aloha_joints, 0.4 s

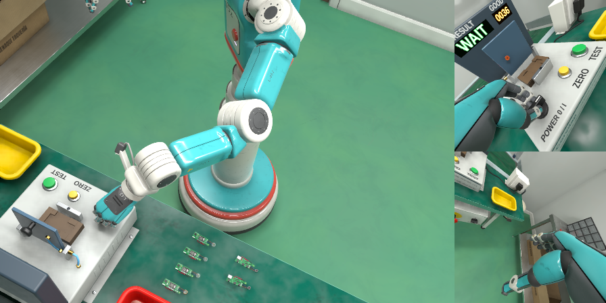R joints 118 19 -79 102 -105 98 -100, 369 6 980, 0 0 -100, 100 0 0, 63, tips 10 -8 81, 14 69 82, 3 70 83, -8 70 80, -19 69 68. L joints 59 50 -17 56 55 -65 16, 467 372 822, 14 -30 -94, -89 -45 1, 3, tips 11 -25 81, 13 -39 82, 3 -37 81, -8 -32 78, -18 -36 72. Torso joints 243. Camera 452 748 1535, -28 -50 -82, -93 34 11
[1.025, 0.864, -0.297, 0.970, 0.968, -1.137, 0.280, 0.05, 0.011, -0.025, 0.081, 0.013, -0.039, 0.082, 0.003, -0.037, 0.081, -0.008, -0.032, 0.078, -0.018, -0.036, 0.072, 2.053, 0.335, -1.380, 1.787, -1.839, 1.713, -1.739, 1.00, 0.010, -0.008, 0.081, 0.014, 0.069, 0.082, 0.003, 0.070, 0.083, -0.008, 0.070, 0.080, -0.019, 0.069, 0.068, 0.243]

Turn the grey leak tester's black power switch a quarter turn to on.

[1.067, 0.850, -0.295, 0.892, 1.015, -1.146, 0.149, 0.00, 0.010, -0.032, 0.078, 0.014, -0.034, 0.081, 0.003, -0.035, 0.080, -0.007, -0.031, 0.078, -0.018, -0.036, 0.072, 2.053, 0.336, -1.379, 1.788, -1.839, 1.713, -1.739, 1.00, 0.010, -0.008, 0.081, 0.014, 0.069, 0.082, 0.003, 0.070, 0.083, -0.008, 0.070, 0.080, -0.019, 0.069, 0.068, 0.243]
